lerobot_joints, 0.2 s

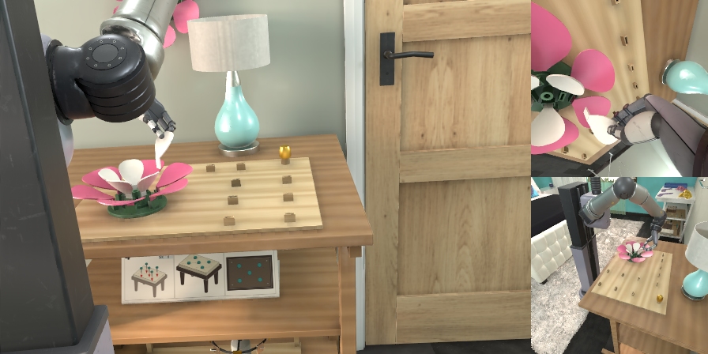R joints 131 17 35 100 -65 -85 54, 453 -159 941, -72 -43 -54, 68 -37 -63, 0, tips 13 34 104, 18 46 105, 3 46 105, -10 41 102. Torso joints 747. Base. Camera -649 -340 1237, 94 -3 -35, -6 -100 -7
{"j1.pos": 130.5, "j2.pos": 17.2, "j3.pos": 35.4, "j4.pos": 99.5, "j5.pos": -64.6, "j6.pos": -85.3, "j7.pos": 53.6, "grip.pos": 0, "thumb_x.pos": 12.8, "thumb_y.pos": 34.1, "thumb_z.pos": 104.1, "index_x.pos": 17.7, "index_y.pos": 46.1, "index_z.pos": 105.3, "middle_x.pos": 2.9, "middle_y.pos": 45.7, "middle_z.pos": 104.9, "ring_x.pos": -10.5, "ring_y.pos": 41.4, "ring_z.pos": 101.9, "t1.pos": 746.9, "forward.pos": 0.0, "left.pos": 0.0, "turn_left.pos": 0.0}

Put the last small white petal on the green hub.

{"j1.pos": 128.8, "j2.pos": 15.6, "j3.pos": 35.5, "j4.pos": 100.5, "j5.pos": -60.7, "j6.pos": -84.6, "j7.pos": 61.5, "grip.pos": 0, "thumb_x.pos": 13.8, "thumb_y.pos": 41.5, "thumb_z.pos": 102.3, "index_x.pos": 16.8, "index_y.pos": 41.7, "index_z.pos": 103.9, "middle_x.pos": 3.1, "middle_y.pos": 43.0, "middle_z.pos": 103.6, "ring_x.pos": -10.5, "ring_y.pos": 41.3, "ring_z.pos": 101.9, "t1.pos": 746.8, "forward.pos": 0.0, "left.pos": 0.0, "turn_left.pos": 0.0}
